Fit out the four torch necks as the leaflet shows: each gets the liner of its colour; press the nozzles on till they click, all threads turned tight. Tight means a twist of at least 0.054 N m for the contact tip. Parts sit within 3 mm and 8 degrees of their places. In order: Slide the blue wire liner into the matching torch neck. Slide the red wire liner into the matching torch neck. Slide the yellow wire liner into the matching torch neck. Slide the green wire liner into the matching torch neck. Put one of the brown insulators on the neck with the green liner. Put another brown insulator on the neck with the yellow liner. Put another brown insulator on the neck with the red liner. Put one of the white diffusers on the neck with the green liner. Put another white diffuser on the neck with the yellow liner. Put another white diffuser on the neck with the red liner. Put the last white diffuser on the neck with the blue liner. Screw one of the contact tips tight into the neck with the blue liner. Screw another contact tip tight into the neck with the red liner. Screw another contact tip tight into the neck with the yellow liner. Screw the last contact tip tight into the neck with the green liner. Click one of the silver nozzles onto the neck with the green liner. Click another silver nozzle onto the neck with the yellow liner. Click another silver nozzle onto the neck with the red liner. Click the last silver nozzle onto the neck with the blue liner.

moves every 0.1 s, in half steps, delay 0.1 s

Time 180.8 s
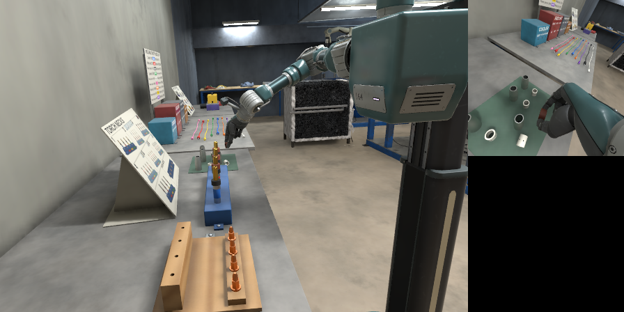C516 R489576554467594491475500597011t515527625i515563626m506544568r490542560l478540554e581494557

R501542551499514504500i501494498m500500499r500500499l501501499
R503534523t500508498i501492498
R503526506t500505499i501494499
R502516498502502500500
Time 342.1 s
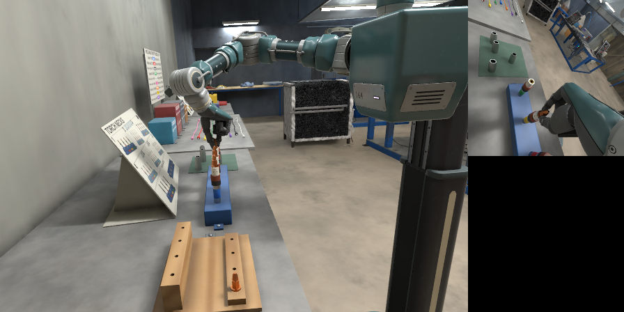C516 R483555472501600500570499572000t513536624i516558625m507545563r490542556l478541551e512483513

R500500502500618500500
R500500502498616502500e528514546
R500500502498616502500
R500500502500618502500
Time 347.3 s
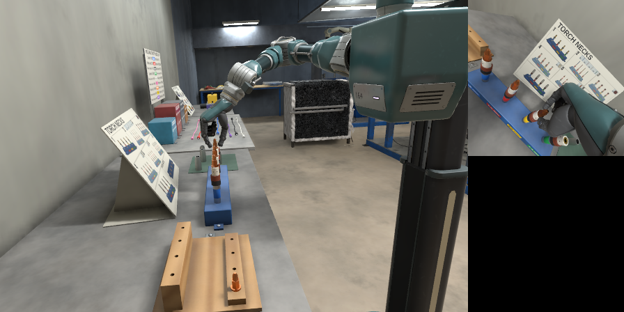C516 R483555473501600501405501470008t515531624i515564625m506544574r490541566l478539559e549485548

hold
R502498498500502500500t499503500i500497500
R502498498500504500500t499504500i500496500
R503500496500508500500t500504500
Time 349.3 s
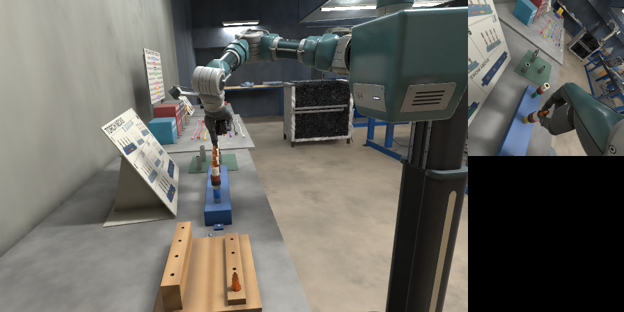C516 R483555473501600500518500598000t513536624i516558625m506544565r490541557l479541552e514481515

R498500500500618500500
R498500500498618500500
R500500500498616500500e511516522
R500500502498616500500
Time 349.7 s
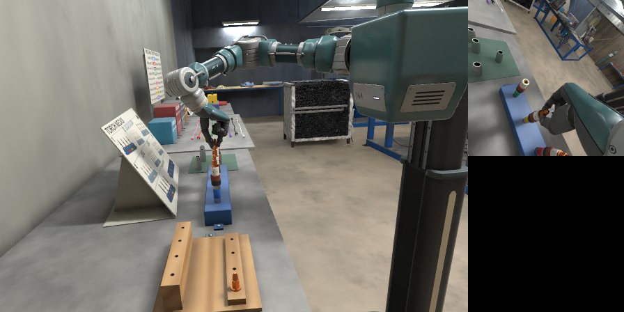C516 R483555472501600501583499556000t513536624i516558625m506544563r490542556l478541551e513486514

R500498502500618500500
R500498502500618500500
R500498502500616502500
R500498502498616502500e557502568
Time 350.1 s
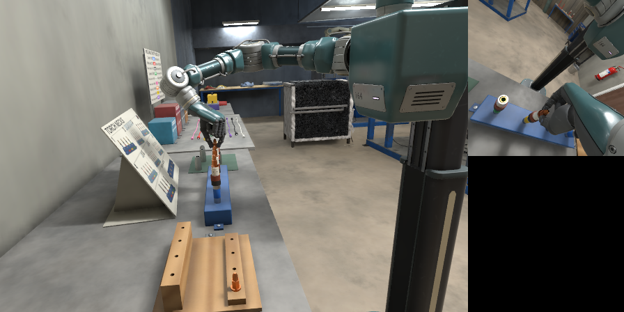C516 R483555472502600501598498480000t514537624i516558625m506544563r490542556l478541551e517488522

R500498502498618502500
R499498504498618502500
R502498502498618502500
R502498502500616502500
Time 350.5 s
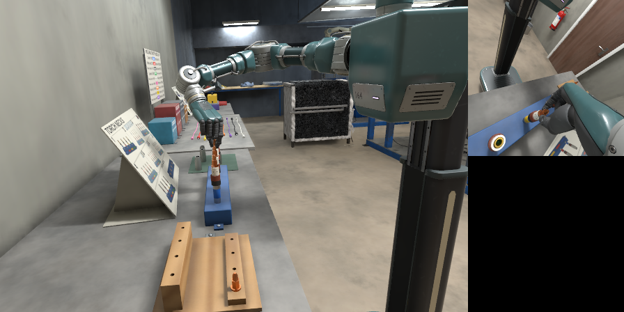C516 R483555473502600501555500416000t514537624i516559625m506544563r490542556l478541551e530489535

R502498502500614502500
R502498502498606502500t505510496m500501500r499501500
R504498501498594502500e562492533
R504498501498576502500
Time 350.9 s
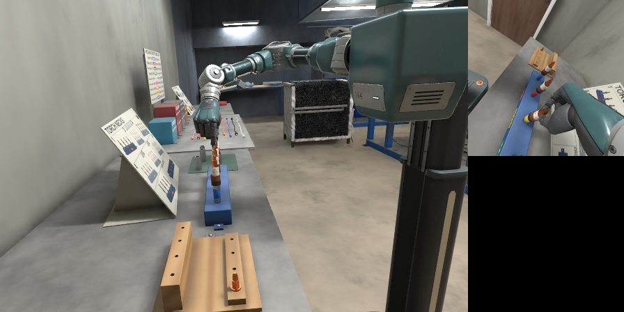C516 R483555473502600501481501402000t515537623i516559625m506545563r490542556l478541551e545489546

R502498498500544502500
hold
hold
hold
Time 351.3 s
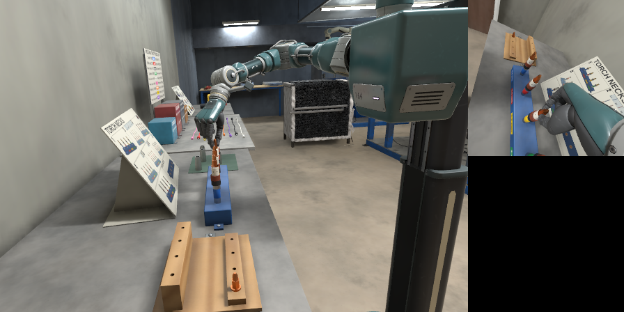C516 R483555473502600500449501414000t516537623i516559625m506545563r490543556l478541551e550488549

hold
Rt501510497i502487496
R502496498
hold
R502496498
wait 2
R502496498500486502500t501507498i501492497
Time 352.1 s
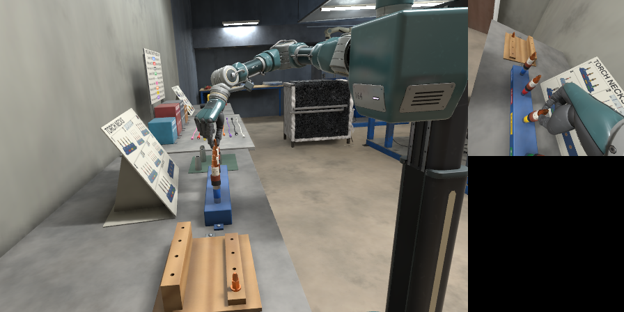C516 R483555473502600500449501414000t516537624i516559625m506545563r490543556l478541551e551488549

R502496498500470502500t500501500i500499500
R502498498500444500500t500499500i500501500
R502498498500422500500t500498500i500501500
R501500496500404500500t500498500i500501500
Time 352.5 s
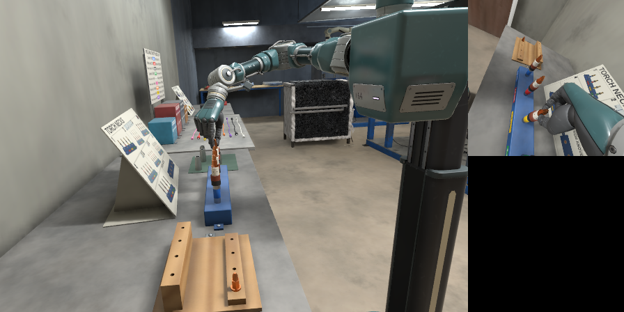C516 R483555473501600500467501406002t517536624i515561626m507545563r490543556l478541551e548488548

R503500496500392500500
R503500496500386500500i500499499e417498442
R503498496500386500500i500499499
R503500496502386500500
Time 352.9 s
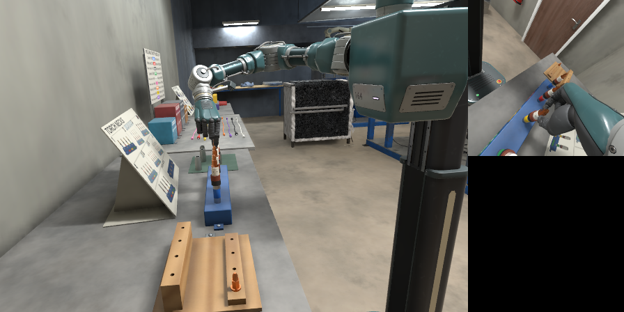C516 R483555473501600500536499407005t517534624i515562626m506545563r490543556l478541551e535489539

R502500498502386500500
R502500498502386500500
R502500498502386500500e447490432
R502500498502386502500
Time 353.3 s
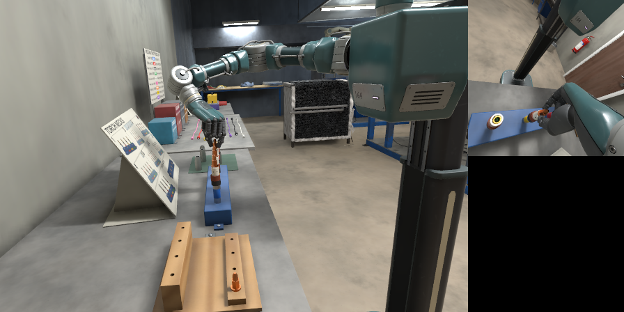C516 R483555473501600499591498460005t517534624i515562625m506545563r490543556l478541551e520489526

R502498500502384502500t499498500m500499503r500499502l500499502e465474445
R502500500502384502500i500501500r501497504l501497503e474458450
R502498500504386503500t499498500m500499507r500498506l501499505e482446455
R502500500504386503500t499498500r500499503l501499503
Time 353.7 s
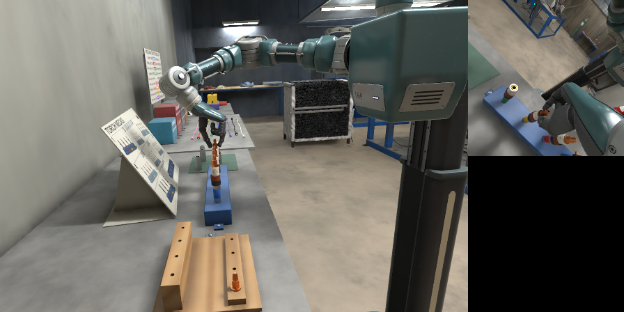C516 R483555473502600499593499537006t516532624i515562625m507544565r490541558l478540553e513484515

R502498500502386502500r500500502l500499503e500468488
R502500500500386500500m500500502r500500502l500500502
R502498498500386500500m500500502l500500502
R504500499500386500500m500500502r500500502
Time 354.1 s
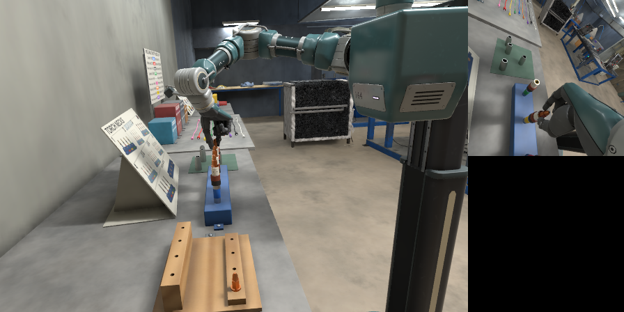C516 R483555473501600500540500592008t515531624i515563625m507544570r490540563l478538557e513476512

R504498499500386502500m500500502r500500502l501500502
R504498499500386502500m500500502r500500502
R502498498500386502500
R502500498500388500500e564516581
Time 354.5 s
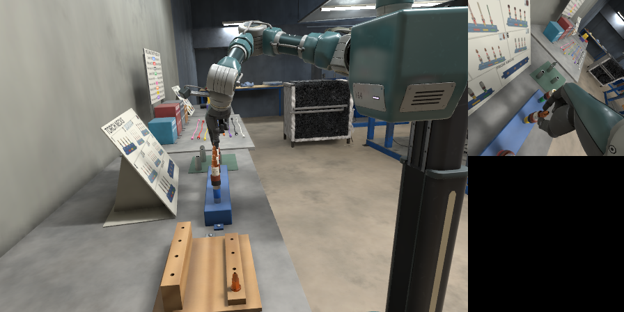C516 R483555473501600500463501593008t515531624i515563625m507543573r490540565l479539559e519474520

R502498498500388500500
R502498498500386502500e594544597
R502498500498386502500
R502500500498392502500
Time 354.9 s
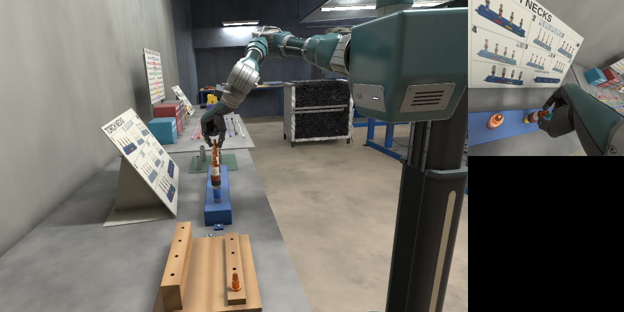C516 R483555473502600501408502539008t515531624i515563625m507543574r490540566l479539560e533478536

R500498500498400502500
R500498498498430502500
R498498500498466502500
hold
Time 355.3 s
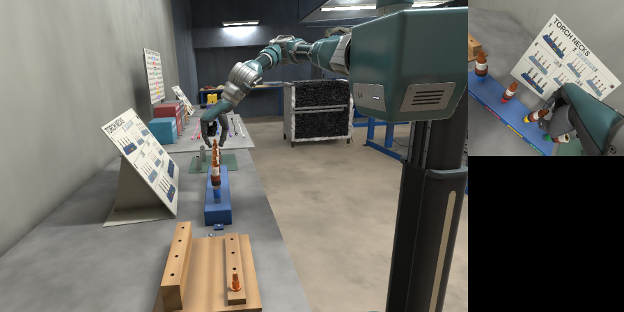C516 R483555473501600501403502474008t515531624i515563625m507543574r490540566l479539560e548484547

hold
hold
R504498499
Ri500501500
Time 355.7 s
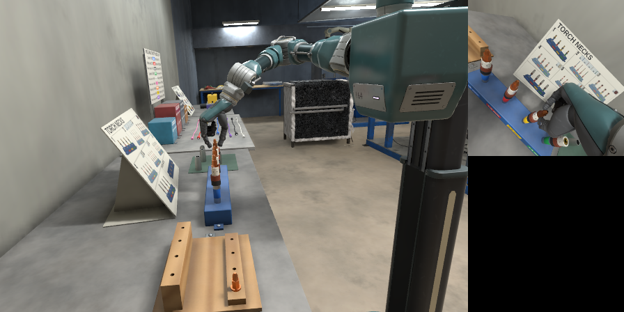C516 R483555473501600500404501470008t515531624i515563625m507543574r490540566l479539560e549484548

R502498498500502500500t500504500i500497500
R502500498500504500500
R502500498500506500500
R503500496500508500500t499503500i500497500e498510500
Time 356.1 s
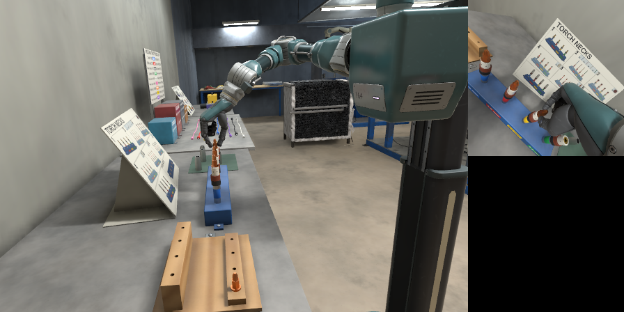C516 R483555473501600500404501472004t515534624i516561625m507543574r490540566l479539560e549484548

R503498496500514500500t500498500i501497500
R502500498500520500500t501500500i500499500
R502500498500536500500t501508498i501493498m500500499r500500499l500501499
R502500498502554500500t501513496i501488496m500500497r500500497l500500497
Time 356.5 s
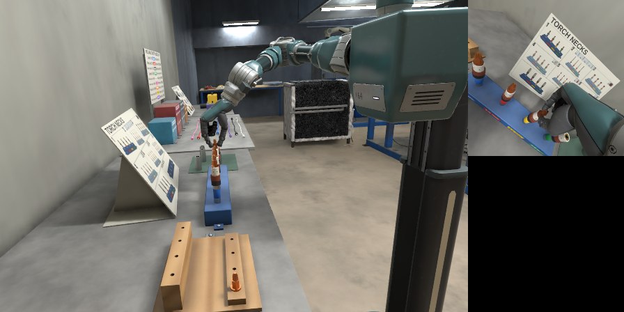C516 R483555473501600500401501483003t515533624i516560625m507543574r490540566l479539560e548485547

R503500496502578498500i502489496l501500497
R503500496502598498500t502513496i502487495m500500497r500500497l501500497e415478442
R501500496500610500500t503514495i503486494m500500497r500500497l501501497
R501500496502614500500t504517494i503484494m500500497e408482417
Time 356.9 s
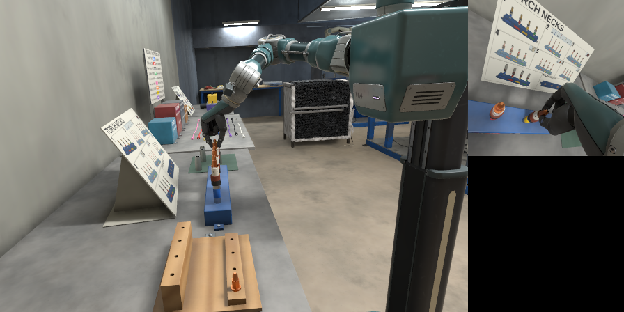C516 R483555473502600500408502539000t514536624i516558625m507544570r490540562l479539556e536483540

R503500496502614498500t505521492i503482492m500500497r500500497l500500498e419484414
R501498496502614498500t506523491i503480491m500500497l500500498
R500500498502614498500t507526489i504477489m500500497r500501497l500500498e447490430
R500498498502614498500m500500497l500501498e457478432
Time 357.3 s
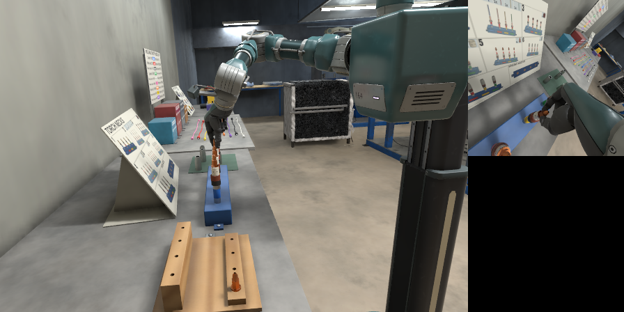C516 R483555473501600500462501592000t512536623i516557624m507544566r490540559l479540553e520480524

R500498498502614500500t508526489e467480443
R500498498500616500500m500501498r499501499l500501499e478486457
R498498498500616500500
R498498500500616500500
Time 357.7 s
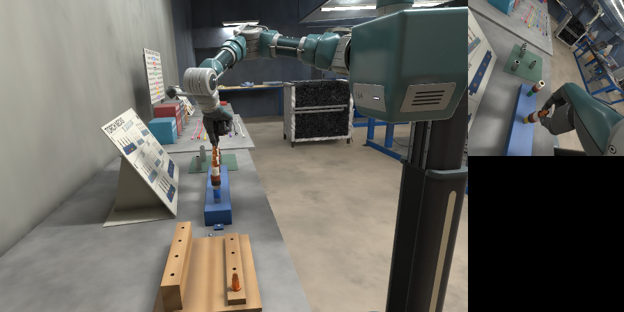C516 R483555473501600500538499592000t512537623i517557624m507544563r490541557l478541552e513477512

R498498500498614500500t510526489r500501499l500501499e499518506
R498498500498614500500
R498498500498604500500
R498498500500588500500
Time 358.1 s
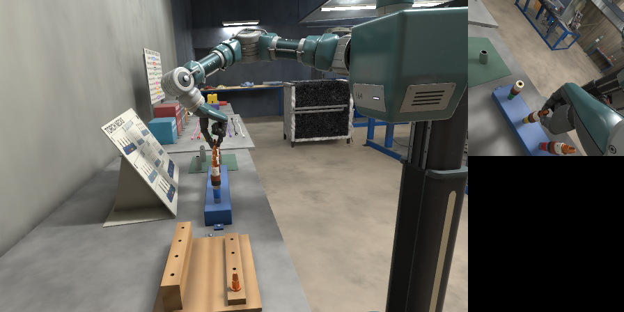C516 R483555472502600501592498539000t512537623i517557625m507545563r490542556l478542551e512480512

R498498500500568502500
R498498500498552502500t512525489r500501500
R498498500498534502500
hold
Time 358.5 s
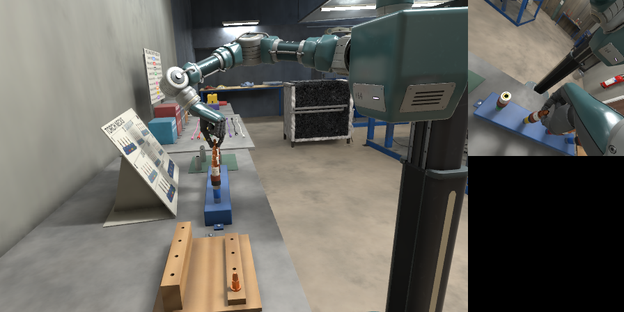C516 R483555473502600501600498497000t510538623i517557625m507545563r490543556l478542551e515482517

Rt514525489
hold
hold
Rt510517494i501485494
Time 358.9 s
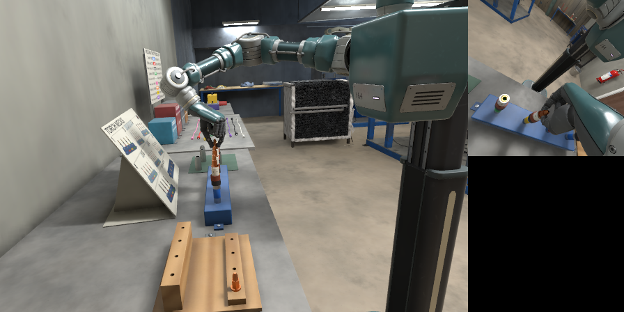C516 R483555473502600501600498494000t510538623i517557625m507545563r490543556l478542551e516483518

R498496500t502504499i500496499
R498494500t500499500i500501500
R500492498t501499500i501501500
R500484498t501498500i501501500
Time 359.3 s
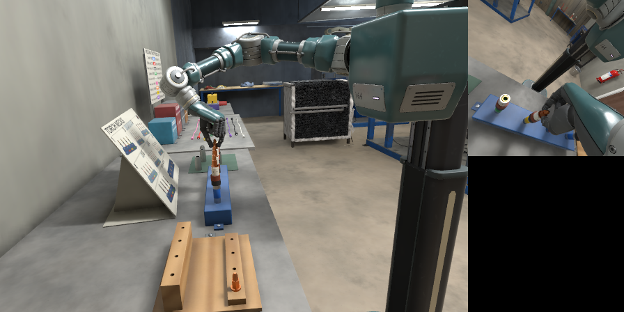C516 R483555473502600501600498493001t509537623i516560625m507545563r490543556l478542551e516482518

R503474496t500497500i500501499
R503462494500498502500t501494500i499504499m500499503r500499502l500499501
R504454486500492500500t503494501i499505500m500499506r500500504l501497503
R507458461500480500500t504495501i499503501r500499504l500499504e488474472
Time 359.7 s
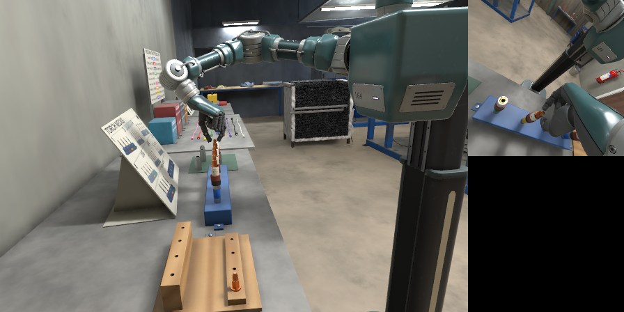C516 R483549472501600500600499494007t510532623i516563624m507544565r490542557l478541551e516480519

R511468431500466500500m499500506r500497504l500499503
R517476401500448500500t502499500i499499500m499500505r500498504l501499505
R519480386500434500500m500500505r500498504
R520484382502422500500m500500502r500500502l501500504e461476388
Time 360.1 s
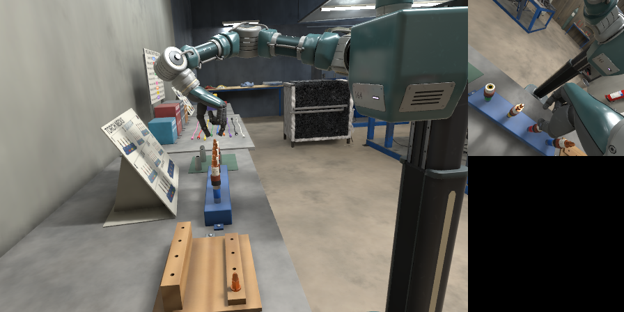C516 R485543458501600500598499522011t514529624i515565625m506543572r490540563l479539557e512476510

R519486386502418502500m500500501r500500502e470462377
R519490392500416502500m500500501e483452373
R518496395500416500500r500500502e494460382
R517502401500414500500e495480386
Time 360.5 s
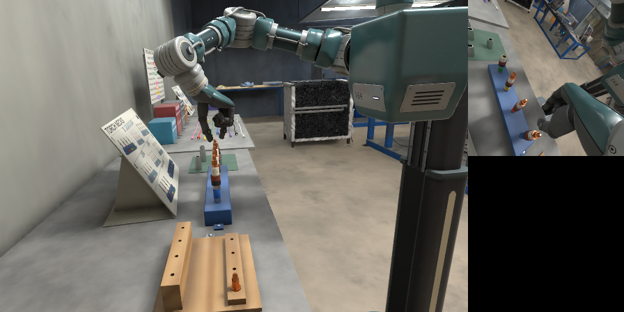C516 R488541435500600500571499571011t515529624i515565625m506543574r490540565l479539560e506469486

R517508403500414500500e499494401
R515514407500414502500
R514518409500416502500
R516524409500414500500e499528431
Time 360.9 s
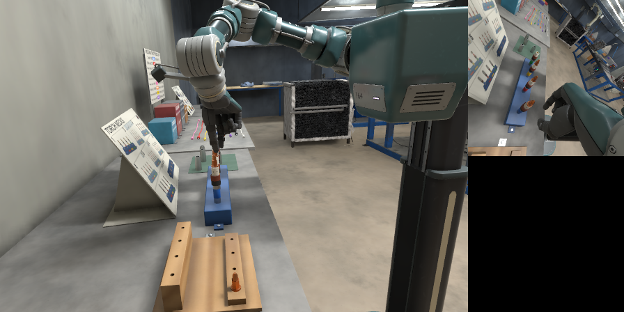C516 R490543417500600501518499598011t515529624i515565625m507543574r490540566l479539560e506466465

R516528411500414500500e491558448
R516534413500414500500e485586462
R514536413500416502500e486600468
R514542413500416502500e492598471
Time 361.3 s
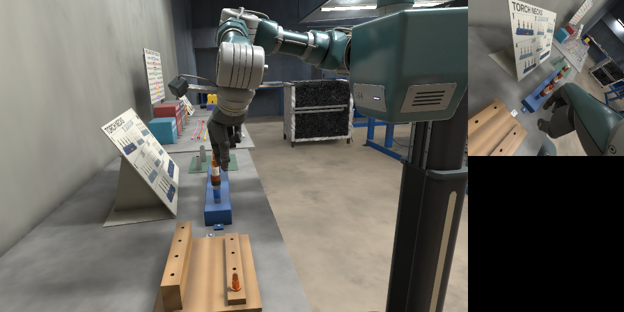C516 R493548399501600501460500592011t515529624i515565625m507543574r490540566l479539560e505476454

R516546411498416502500e498588473
R516552411498414502500e501574474
R515556407498414502500
R515562405500416502500
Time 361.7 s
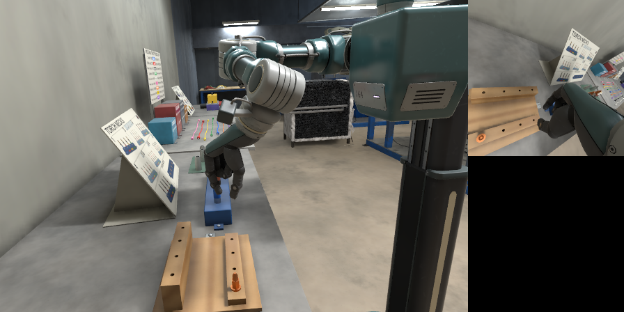C516 R496558381500600500416500554011t515529624i515565625m507543574r490540566l479539560e504493448

R513560403500422502500e517608478
R514564409498432500500e522642485
R512564425498448500500e526618487
R507548446498464502500e520560489
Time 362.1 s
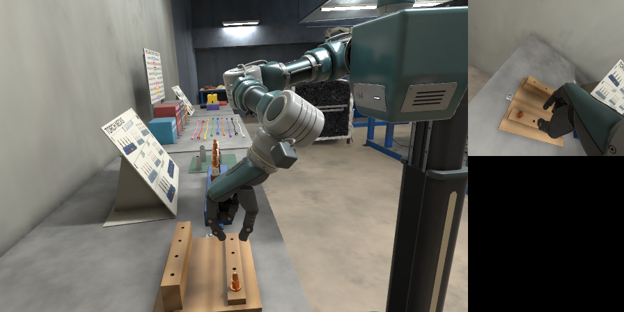C516 R498570362501600501400501506011t515529624i515565625m507543574r490540566l479539560e508510442

R506538469498480502500e517548494
R502526488498492500500e510534501
R500516498498498500500
hold
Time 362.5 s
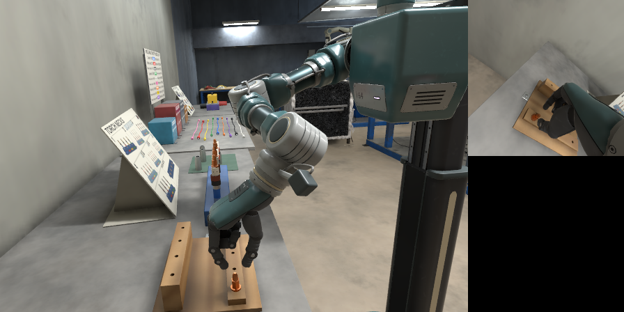C516 R499577356500600501400500493011t515529624i515565625m507543574r490540566l479539560e511520440

hold
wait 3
R501500504
hold
hold
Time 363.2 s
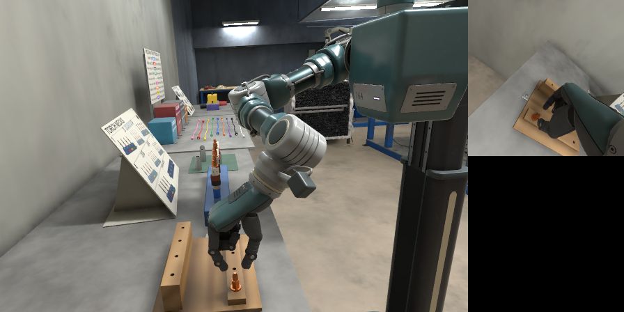C516 R499577356500600500400500493011t515529624i515565625m507543574r490540566l479539560e511521440

hold
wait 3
R500508500
R500518500
R502526500e508520501
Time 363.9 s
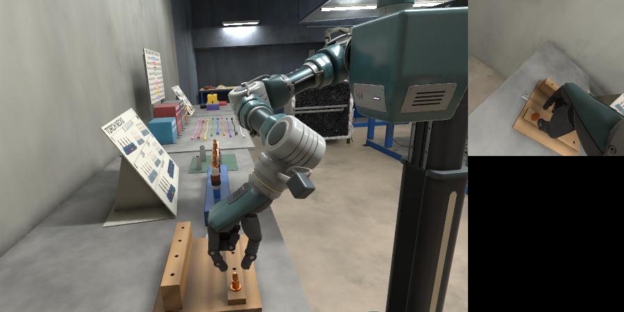C516 R499579356500600500400500493011t515529624i515565625m507543574r490540566l479539560e511521440

R502528500e510526501
R502528500e512532502
R500526500500500502500e512530502
R502520500
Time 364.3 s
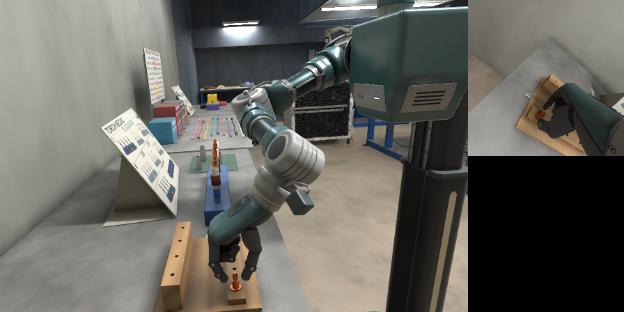C516 R499584356500600500400500493011t515529624i515565625m507543574r490540566l479539560e513525441

R502514500
hold
hold
hold
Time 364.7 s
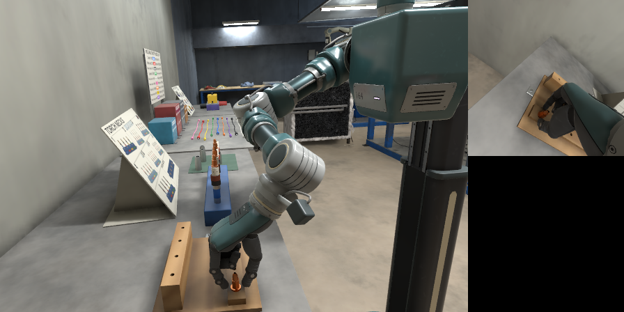C516 R499587356500600500400500493011t515529624i515565625m507543574r490540566l479539560e514528441

Rt500502500i500498500
Rt500504500i500496500
Ri500495500
Rt500503500i500495500
Rt500503500i500495500
Rt500503500i500495500
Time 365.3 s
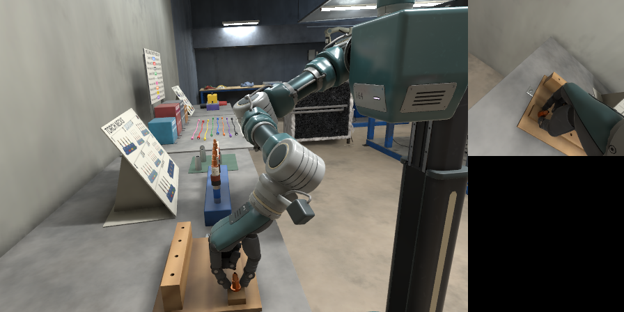C516 R499587356500600500400500493004t515532624i516560625m507543574r490540566l479539560e514528441

Rt500501501i500499500
R502500500t501503499i501496498m500500499r500500499l500500499
R502498500t501506498i501493497m500500497r500500497l500500497
R502488500
